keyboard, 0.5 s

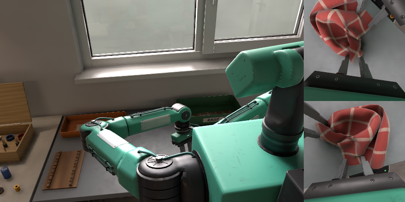R 187 813 733, 0 99 12, 100 1 -7, 38. L 125 810 841, 15 97 -21, -82 0 -58, 29. Base. Camera 829, -2 52 85, 100 4 0

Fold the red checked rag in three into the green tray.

R> f1 x25 L> d7 w5 x10
